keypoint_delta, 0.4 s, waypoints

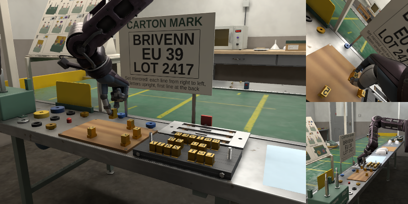R -110 177 629, 4 100 -6, 50 3 87, 5, tips 13 26 104, 13 50 105, 6 37 56, -8 34 50, -18 33 45. Base. Camera 242, 0 24 97, 100 1 0

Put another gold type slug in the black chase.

R579502471521495480516497471t501506499i501493498m500500500r500500500l500501500 B500500500
